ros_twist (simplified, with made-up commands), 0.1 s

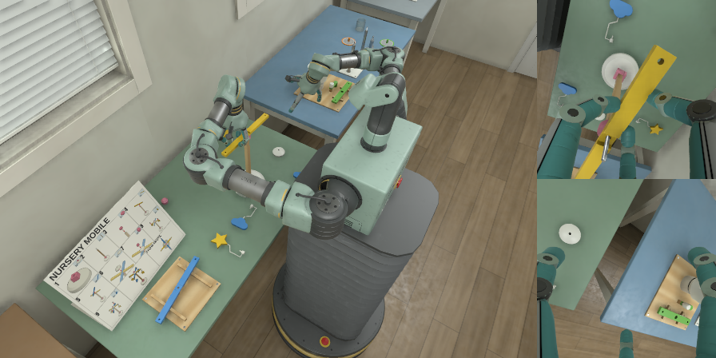R 449 -408 281, 38 -18 -91, 0 -98 20, 142, tips 0 -82 147, 71 41 147, -71 41 147. L 497 -11 325, 0 -1 -100, 57 82 -1, 40, tips 0 34 147, 14 -8 146, -30 -15 147. Base. Camera -101 712 1298, 33 -52 -79, -84 -54 0

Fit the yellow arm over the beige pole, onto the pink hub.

right_twist: {linear: {x: 0.000, y: 0.000, z: 0.000}, angular: {x: 0.00, y: 0.00, z: 0.00}}
right_gripper: {position: 0.142}
right_thumb: {thumb_x: 0.000, thumb_y: 0.000, thumb_z: 0.000}
right_index: {index_x: 0.000, index_y: 0.000, index_z: 0.000}
right_middle: {middle_x: 0.000, middle_y: 0.000, middle_z: 0.000}
left_twist: {linear: {x: 0.000, y: 0.000, z: 0.000}, angular: {x: 0.00, y: 0.00, z: 0.00}}
left_gripper: {position: 0.025}
left_thumb: {thumb_x: 0.000, thumb_y: 0.000, thumb_z: 0.000}
left_index: {index_x: 0.033, index_y: -0.018, index_z: 0.013}
left_middle: {middle_x: 0.000, middle_y: 0.000, middle_z: 0.000}
cmd_vel: {linear: {x: 0.000, y: 0.000}, angular: {z: 0.00}}
